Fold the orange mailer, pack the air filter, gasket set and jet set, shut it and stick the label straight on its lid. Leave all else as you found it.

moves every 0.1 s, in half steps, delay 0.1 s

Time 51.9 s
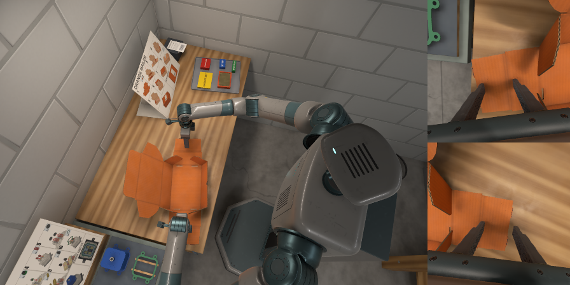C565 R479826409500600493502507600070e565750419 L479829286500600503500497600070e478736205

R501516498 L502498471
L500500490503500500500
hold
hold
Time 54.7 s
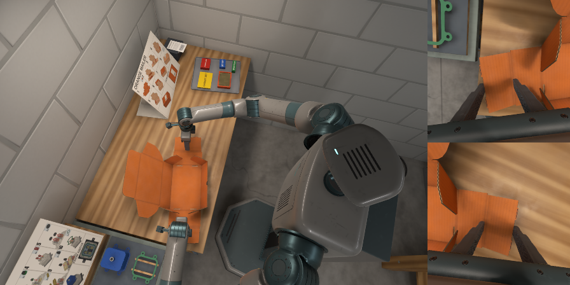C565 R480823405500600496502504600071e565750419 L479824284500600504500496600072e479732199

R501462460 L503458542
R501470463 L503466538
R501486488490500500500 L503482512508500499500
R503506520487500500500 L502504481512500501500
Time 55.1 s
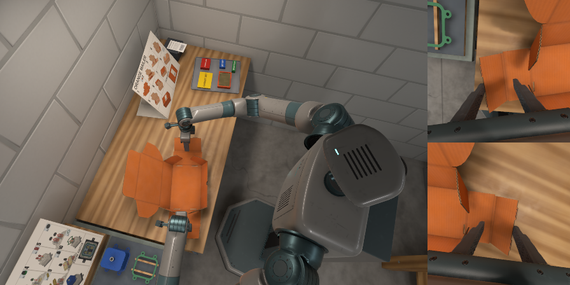C565 R480817400500600496502504600071e564749419 L479817288500600504500496600071e476731202

R501538544484500501500 L501538456514500501500
R502562552487500500500 L502562446514498501500
R504568541489500501500 L503566457513500500500
R504556521492500501500 L501554478
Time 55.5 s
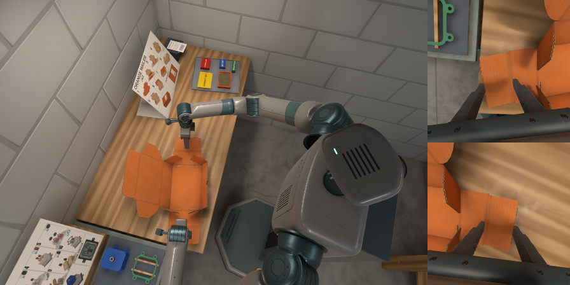C565 R480823407500599489502511599070e565749420 L479823282500599511499489599070e480730195

R502532497 L502532504506500499500e503508502
R502508481 L501510521
R501482476 L500482526
R501460476 L502460524
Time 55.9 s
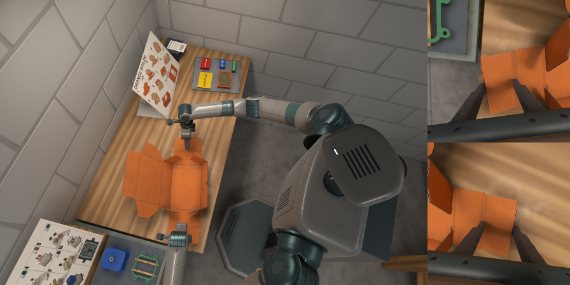C565 R480828406500599486502514599070e565750418 L479829282500599514499486599070e482732193

R502446471 L504446528
R501444466 L503442535502500501500
R500460470 L504456531
R501478478
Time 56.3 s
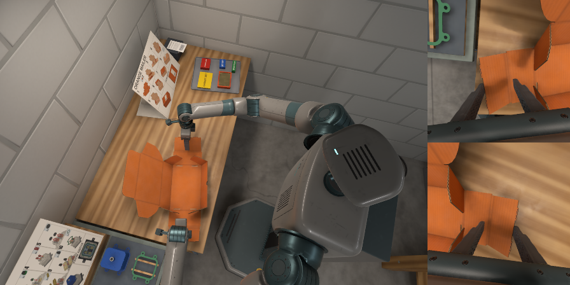C565 R480820403500599487502513599071e565749419 L479821285500599512499488599071e480730195

hold
hold
L502498507
hold
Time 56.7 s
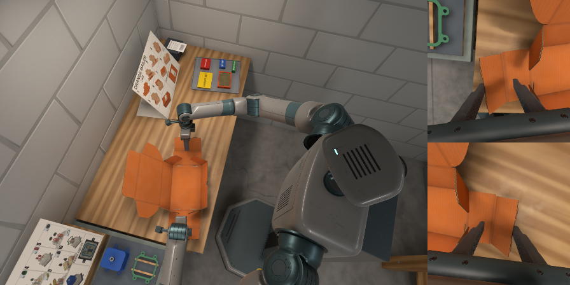C565 R480819402500599487502513599070e565749419 L479819287500599512499488599071e479730196

R503506487497500500475 L502504514504500501475
R501514473494500501500 L504512528507500500500
R501522463492500501460 L503522538507502500460
R502528461492498501476 L504528541507502500500
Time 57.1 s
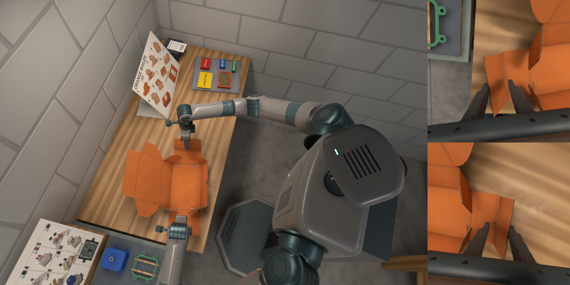C565 R480820399500599486502514599032e565750419 L479820289500599514500486599031e479731197

R501524476494498501471 L502524527507502500478
R504518495 L504516505
R504494495500498500500 L503490502500500500500
R504462485508500499500 L503460512493500500500
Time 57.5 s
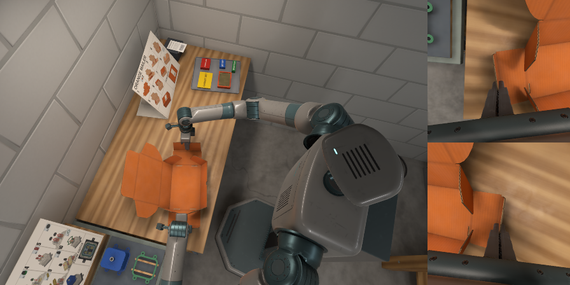C565 R480823397500599484501516599002e565751417 L479824291500599516501484599002e480733199

R502436471513500500500 L502434530487500500500e462484552
R501422456516500499500 L503420545484500501500
R502424441510500500500 L502422562490500500500
R502432426 L503430575496500499500
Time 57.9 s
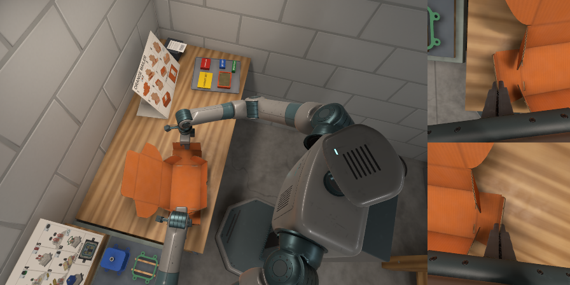C565 R480814393500600493501507600002e564750417 L479814295500600507501493600002e475732205

R502448416 L502446585
R502462408 L504462594507500500500
R502480406493500500500 L504480596510500500500
R501494407490500500500 L502496595513500500500
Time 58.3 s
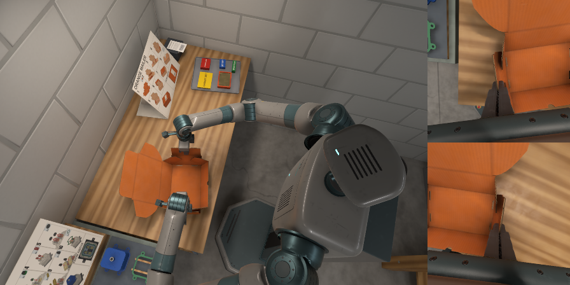C565 R480805380500600494501506600002e559750414 L479804308500600505501495600002e470731219

R501502427490500500500 L504506574
R501502463490500500500 L503510535508500499500
R501500511487500500510 L502506484510500500510
R503496558480500500500 L503502434518500499500e518484395
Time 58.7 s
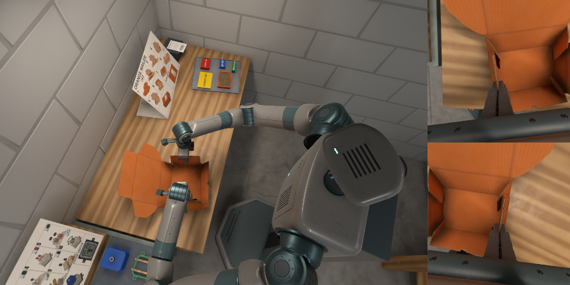C565 R480805371500600490501510600005e557753409 L479804318500600510501490600003e469733228

R505496595474500500517 L501498400526500500522
R503496608465500503500 L501492387536500500500
R499492600466500504504 L502482393532504502527
R495490582477502510500 L504470407516508502500
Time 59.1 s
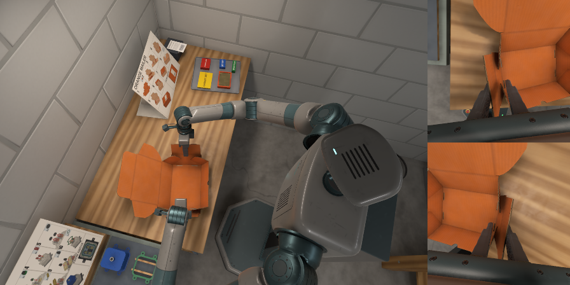C565 R480805385500597475501525597033e562751416 L479804303500597524501476597049e474730207

R488486564492504514500 L501456433501520506516
R484486553503504515500 L501448460493534510500
R482484547508506516500 L501444486492550514509
R481484544511506516500 L502446507494562518500
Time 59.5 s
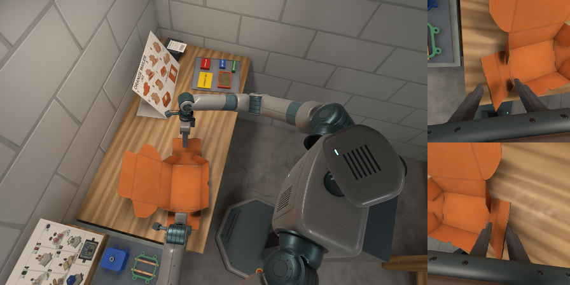C565 R478803396493595469500531595033e567748422 L479798293500596527514473595086e478722190

R483482542512506517500 L503456522497570518508e466470532
R482482539513504515500 L503470532500574520500e466476537
R480480535515504517492 L503484538504576521508
R480480533515504517500 L504496544506576522500
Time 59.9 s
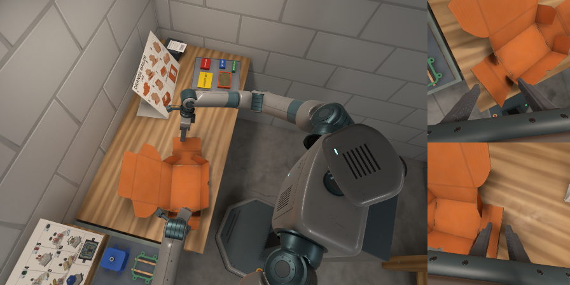C565 R474800402483596476501524597033e570747424 L479791296500597526552478583102e473717194

R480480530515504517484 L503506545509576522507
R480482525515502517500 L501516544507576523500
R481488521513502515492 L501524541507576523507
R485494516512502514500 L499534537507574523500
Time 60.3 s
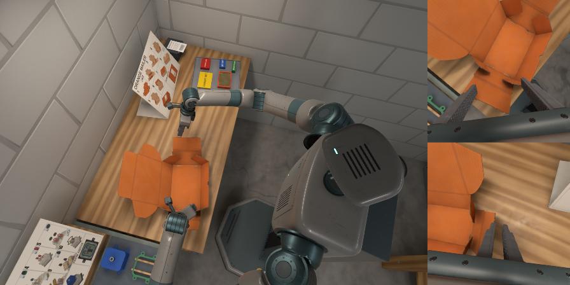C565 R470797407474595485501516599009e572747426 L479792303500596530584484551116e470716199

R487498513510502513491 L497542533506574525506
R489500511509502512500 L496548532506574525500
R491500508508502509500 L497542523506562522500e490502525
L499526514505540514500
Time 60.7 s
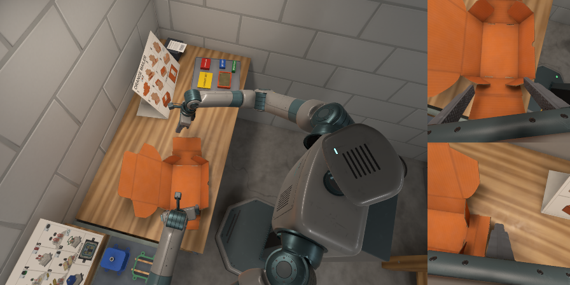C565 R468797409467594490501510599000e574747426 L479799309500594533599496511122e468718204

R499500502 L501510506502518507500
hold
hold
hold
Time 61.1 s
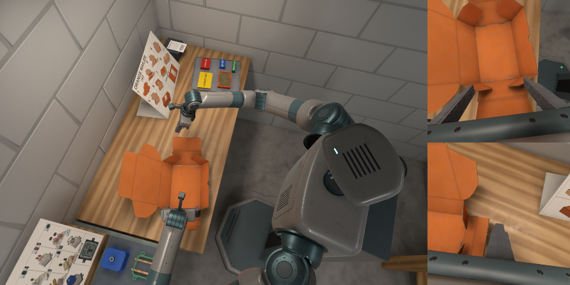C565 R467797410466594492501509600000e574748426 L478802310500594534600500499122e467718205

R495530494495500509500 L498522499500500500504
R487558487492502517500 L496542499
R488564473490502520500e533536477 L497550498
R491544460488502519500 L498542499
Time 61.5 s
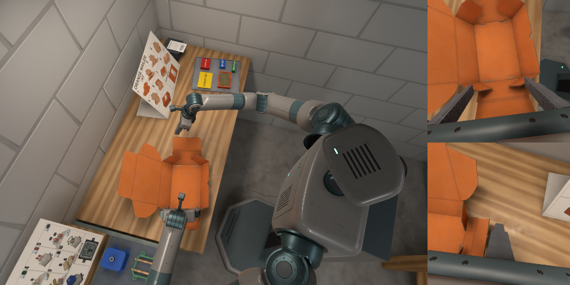C565 R466803409461592490501511599000e576750425 L478806310501594534600500499126e468719206

R498522448488502516500 L501526498
R501510440487502513500 L503516500500500500493
R499502436487502510500 L505516504
R497496435485502509512 L506516512500500497487
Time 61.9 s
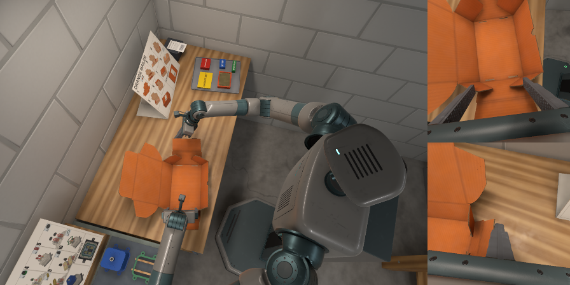C565 R465807401453587484501518598000e581755421 L477809310499594534600502499119e469721206

R500496434484502508500 L507516518
R501492440481502508528 L507518520500500497482
R501498443482500507500 L507522520
R498490460484500508500 L507522518500500497481
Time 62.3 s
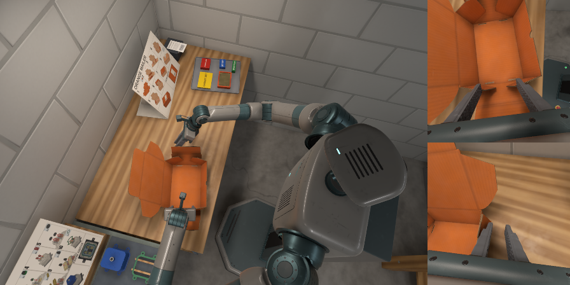C565 R465806391449583477501527596030e583758418 L478809313499594535600501499086e469722208

R500492474 L507528518
L507524518500500497483
L506530512
L504528508498500499483
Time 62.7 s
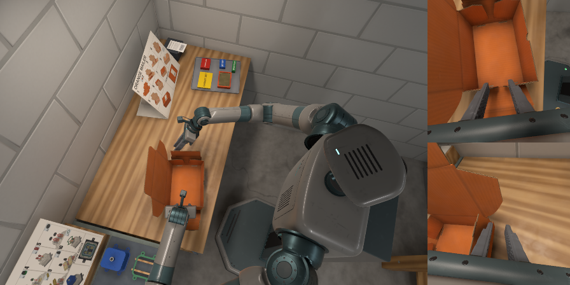C565 R465805387447580473500532595030e585760416 L478811316500594535600501499048e469724211

L504532501
L506526499497500500486
hold
hold
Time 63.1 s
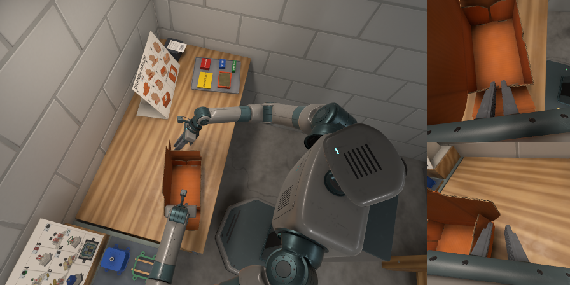C565 R465805387447580473500532595030e585760416 L479814317500594535600501499014e469726212

L505514496
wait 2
R501500483488502503528
R500506464477504507534
R499512452471504511500
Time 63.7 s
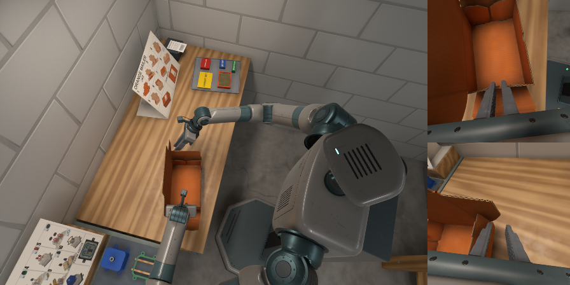C565 R465805386447580472500533594048e585760416 L479815317499594535600501499014e469726213

R501520450476504512496
R500520454486504512500
R503520457497506510486
R502516458510506513500
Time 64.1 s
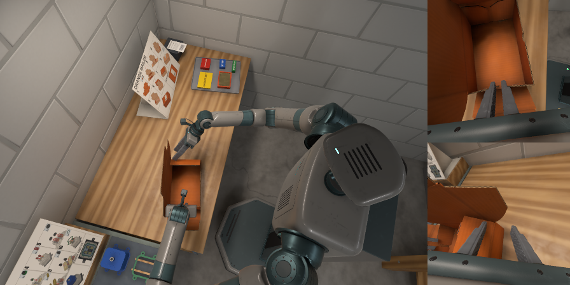C565 R465808379441572463501546589059e589764412 L479814317499594535600501499014e469726213

R504514462522506514500
R504522465535506517500
R503532470545506520504
R503550477551506519500
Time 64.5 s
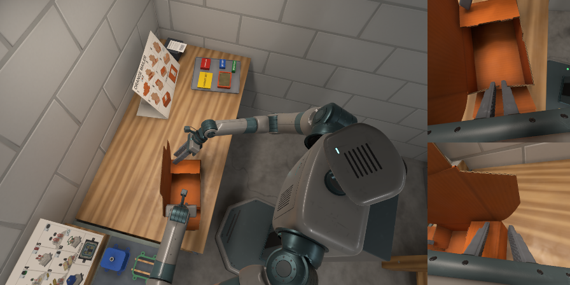C565 R465810374434570472501538593046e594769405 L479814317499594535600502499015e469726213

R504562485552504518500
R503570490547502511500
R503570492539500502478
R503552502527500498500
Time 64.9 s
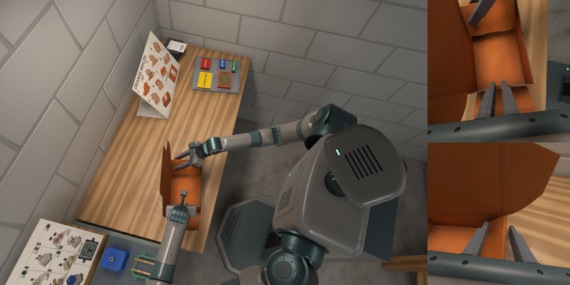C565 R465819371426567492500512599050e598776393 L479814317499594535600502499015e469726213

R502530514514500498471
R503518512
R502508514501500498494
R501502516503498500500
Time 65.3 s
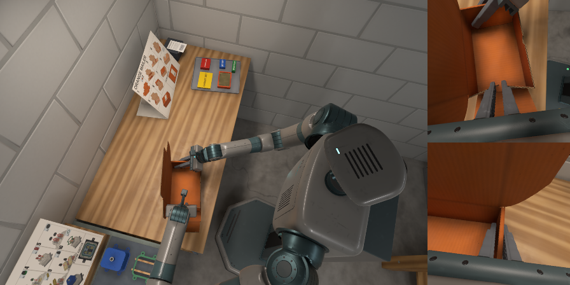C565 R465825372426568500500501600014e598777389 L479814317499594535600502499015e469726213

R501500516506496502500
R501500516510494507500
R502500514510492513500
R502502514510494520500
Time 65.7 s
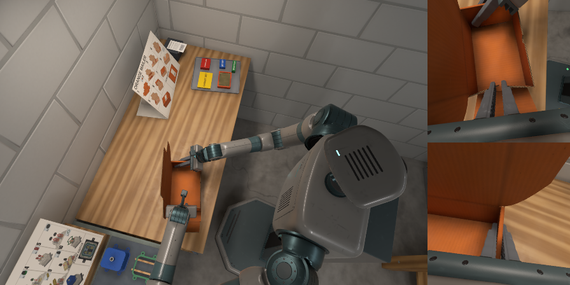C565 R465825373426567500498498600009e599777390 L479815316499594535600502499014e469726213

R503504512509496522500
R504508511506496522497
R504512511504498518506
R507516510503498515500
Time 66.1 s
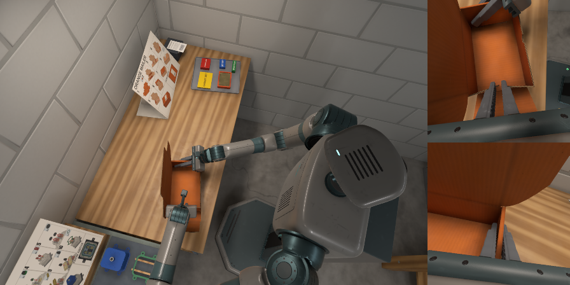C565 R465825373419559500496495600011e603777389 L479815317499594535600501499015e469726213

R507522510503498515500
R507526510503498515500
R507530510503498515500
R507532510
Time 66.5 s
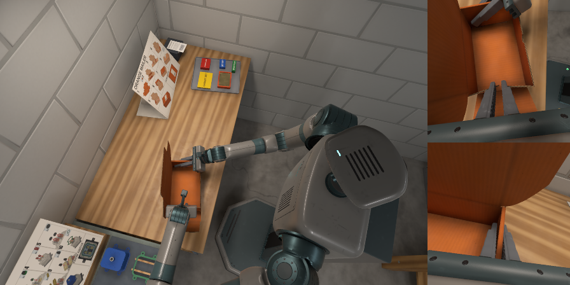C565 R465825373418557500496494600010e604778388 L479815316499594535600502499015e469726213

hold
hold
hold
R507536508502498514500
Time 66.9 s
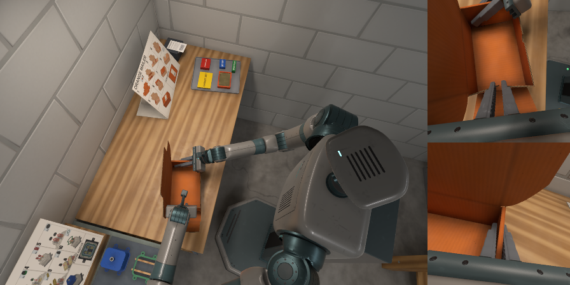C565 R465825373417556500496494600010e603778388 L479815316499594535600502499015e469726213

R506540505
R506544499502496517500
R505548496
hold
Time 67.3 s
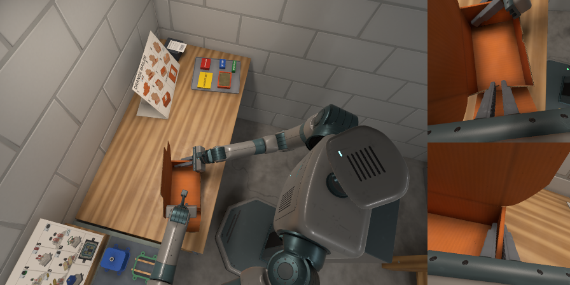C565 R465825373417555500496494600010e604778388 L479815316499594535600502499015e469726213

hold
hold
hold
R510554507504502511508
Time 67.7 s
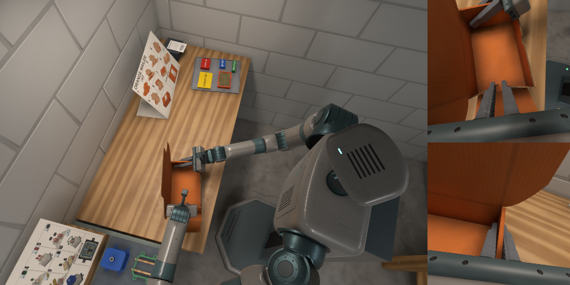C565 R464824372416554498494495600010e603778388 L479814317499594535600501499015e469726213

R508556509
R509560512
R507560513
R507558513
